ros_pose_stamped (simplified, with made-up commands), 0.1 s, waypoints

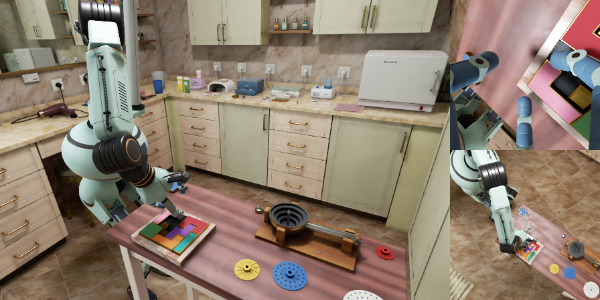R 403 -250 53, 8 54 -84, -15 -82 -55, 61, tips 0 -39 147, 33 19 147, -34 19 147. Base. Camera 798 -749 499, -38 82 -42, 91 40 -4
pose: {position: {x: 0.4035, y: -0.2497, z: 0.0529}, orientation: {x: -0.955, y: 0.082, z: -0.017, w: 0.285}}
gripper: {position: 0.0609}
thumb: {thumb_x: 0.0000, thumb_y: -0.0387, thumb_z: 0.1465}
index: {index_x: 0.0331, index_y: 0.0186, index_z: 0.1469}
middle: {middle_x: -0.0338, middle_y: 0.0188, middle_z: 0.1466}
base: {forward: 0.0000, left: 0.0000, turn_left: 0.000}

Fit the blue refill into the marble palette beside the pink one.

pose: {position: {x: 0.3376, y: -0.1258, z: 0.0629}, orientation: {x: -0.946, y: 0.054, z: -0.015, w: 0.319}}
gripper: {position: 0.0641}
thumb: {thumb_x: 0.0000, thumb_y: -0.0391, thumb_z: 0.1465}
index: {index_x: 0.0354, index_y: 0.0202, index_z: 0.1468}
middle: {middle_x: -0.0344, middle_y: 0.0193, middle_z: 0.1467}
